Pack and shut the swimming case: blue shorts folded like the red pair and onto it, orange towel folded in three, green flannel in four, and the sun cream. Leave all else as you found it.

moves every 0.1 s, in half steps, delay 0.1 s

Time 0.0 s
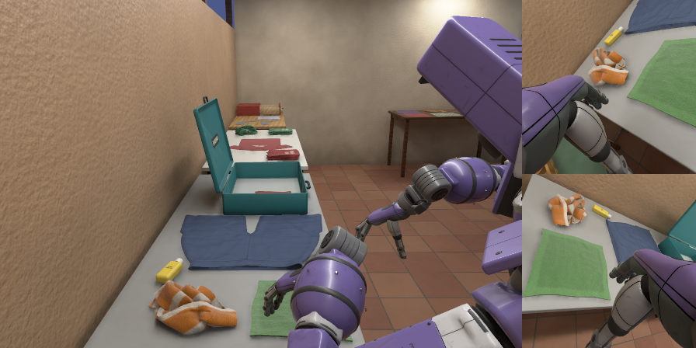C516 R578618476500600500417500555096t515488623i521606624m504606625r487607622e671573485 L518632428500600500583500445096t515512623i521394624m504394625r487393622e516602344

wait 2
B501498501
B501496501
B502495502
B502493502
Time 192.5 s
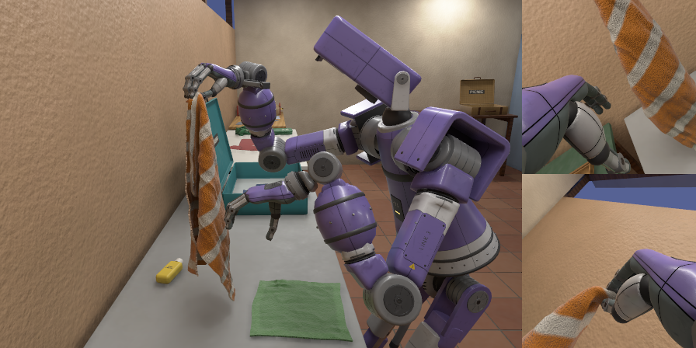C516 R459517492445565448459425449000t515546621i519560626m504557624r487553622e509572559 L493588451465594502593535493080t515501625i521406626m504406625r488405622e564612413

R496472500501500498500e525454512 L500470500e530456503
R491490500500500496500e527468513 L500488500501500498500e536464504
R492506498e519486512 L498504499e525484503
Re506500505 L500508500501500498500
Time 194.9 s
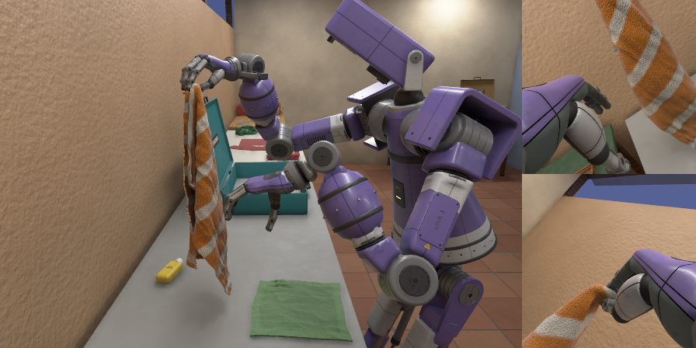C516 R458513491446567448458426448000t515546621i519560626m504557624r487553622e516562562 L493584451466594503594534493080t515501625i521406626m504406625r488405622e571602414

hold
hold
hold
hold
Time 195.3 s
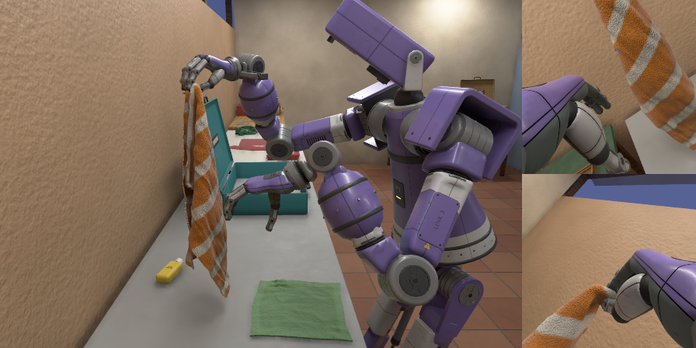C516 R458513491446567448458426448000t515546621i519560626m504557624r487553622e516562562 L493584451466594503594534493080t515501625i521406626m504406625r488405622e571602414

hold
hold
hold
hold
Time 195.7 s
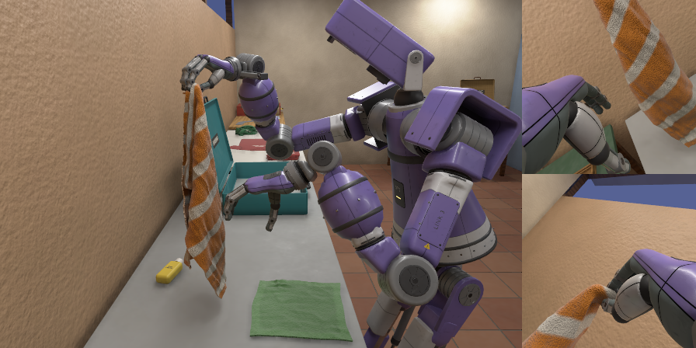C516 R458513491446567448458426448000t515546621i519560626m504557624r487553622e516562562 L493584451466594503594534493080t515501625i521406626m504406625r488405622e571602414

B500499500
B499497499
B497493498
B496489496
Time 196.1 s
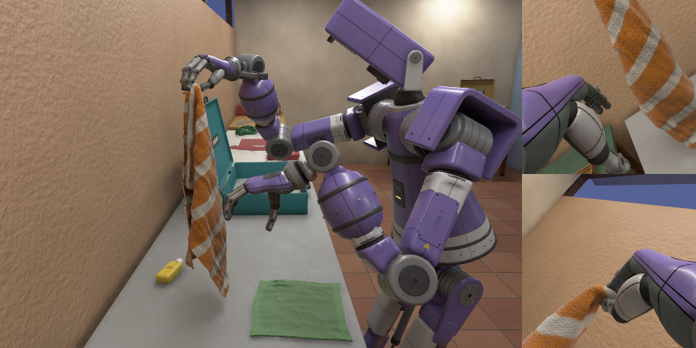C516 R458513492446567449457426448000t515546621i519560626m504557624r487553622e516562563 L493584451466594503594534493080t515501625i521406626m504406625r488405622e571602415

B495486495
B494483495
B493480494
B492477493
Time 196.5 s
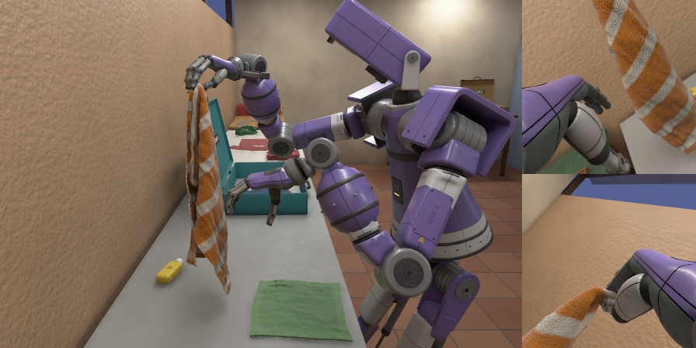C516 R459513501446567449457426449000t515546621i519560626m504557624r487553622e518562570 L494584460466594503594534492080t515501625i521406626m504406625r488405622e571602421

B490474491
B489472491
B489469490
B488468490
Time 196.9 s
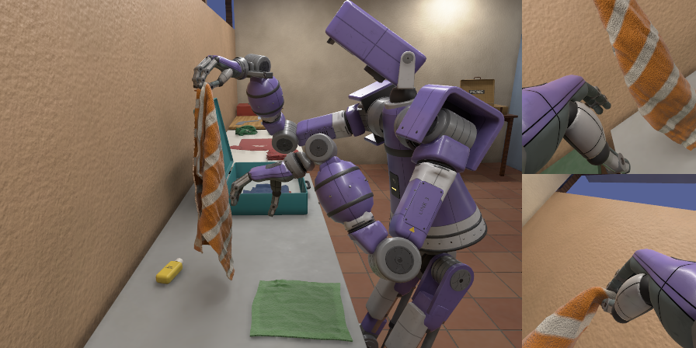C516 R462513517444567451455426450000t515546621i519560626m504557624r487553622e522562583 L495584475466594504593534489080t515501625i521406626m504406625r488405622e571602434

B487466489
B487464488
B486462488
B486461487
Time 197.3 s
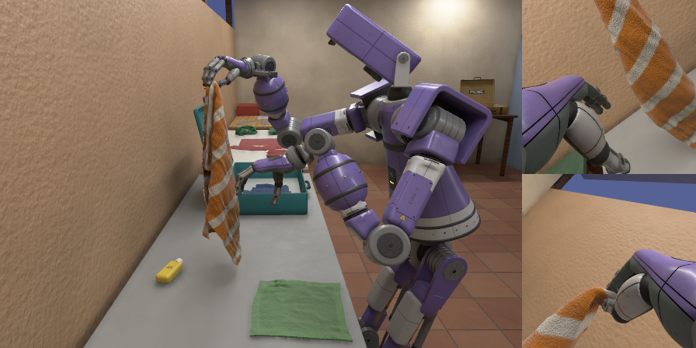C516 R465513538443567453454426451000t515546621i519560626m504557624r487553622e527562601 L497584494466594505593534486080t515501625i521406626m504406625r488405622e572602450

B486461487
B485460487
B485461488
B486462488
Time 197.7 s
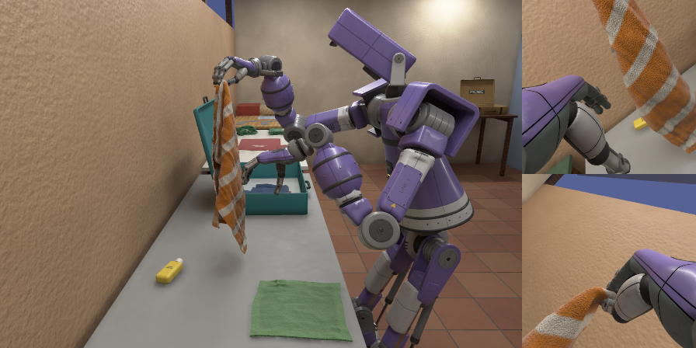C516 R470513561441567455452426453000t515546621i519560626m504557624r487553622e535562622 L500584517466594507592534482080t515501625i521406626m504406625r488405622e573602469

B486462488
Rr500499500 B486462488
B487464488
B487465489
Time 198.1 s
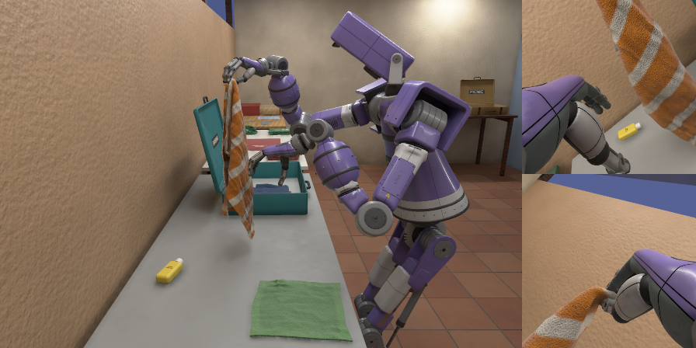C516 R476513583439567457450426455000t515546621i519560626m504557624r487553622e542562642 L504584538467594508592534479080t515501625i521406626m504406625r488405622e575602488

B488468490
B489470490
B490472490
B491474492
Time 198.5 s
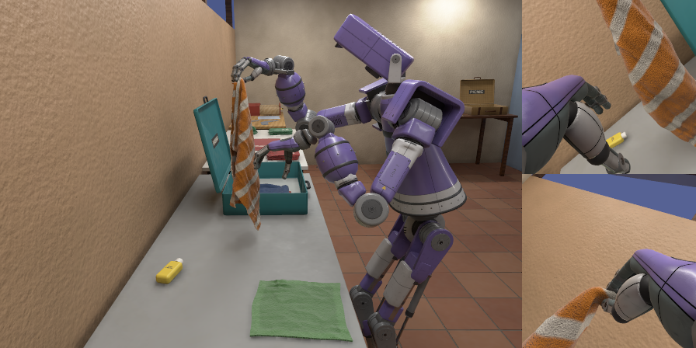C516 R481513602438567459449426457000t515546621i519560626m504557624r487552622e550562659 L508584555467594509591534476080t515501625i521406626m504406625r488405622e578602504

B491476493
B492480494
B494483494
B495486495
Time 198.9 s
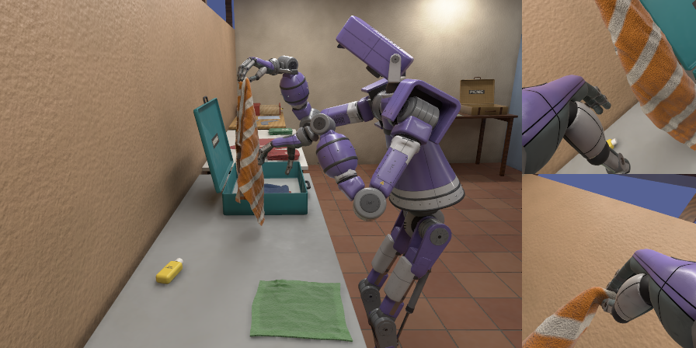C516 R486513615437567460448426458000t515546621i519560626m504557624r487552622e556562671 L512584568467594509590534474080t515501625i521406626m504406625r488405622e580602515

B496489496
B497493498
Rt504524487 B499496499
hold
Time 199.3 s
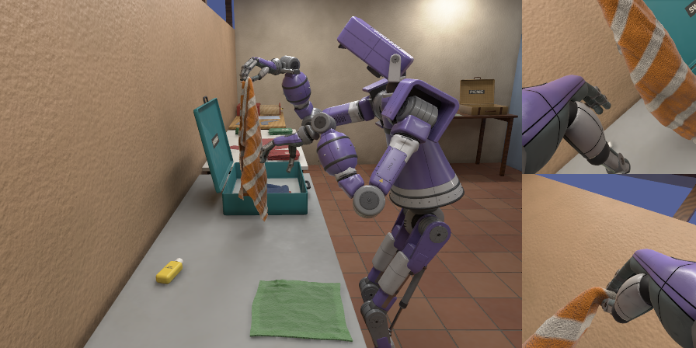C516 R487513621437567461448426458000t515546621i519560626m504557624r487552622e558562677 L513584573467594510590534473080t515501625i521406626m504406625r488405622e581602521

hold
hold
hold
hold
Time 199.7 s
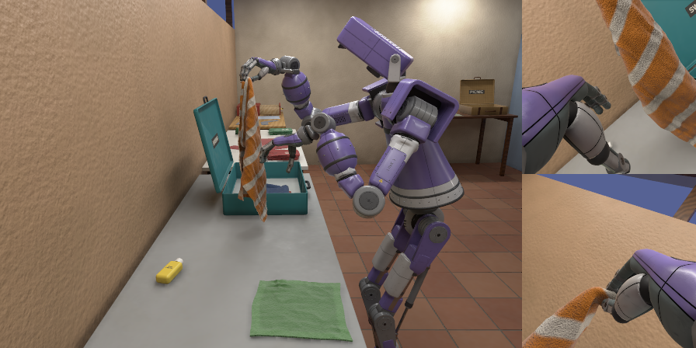C516 R487513620437567461448426458000t515546621i519560626m504557624r487552622e558562677 L513584573467594510590534473080t515501625i521406626m504406625r488405622e581602521

R503500499500490500500 L499498493503500499500
R505500498500482500500 L496494485504502497500
R505498498500478500500 L495494482504502495500
R506498496501478498500 L495494482506502496500
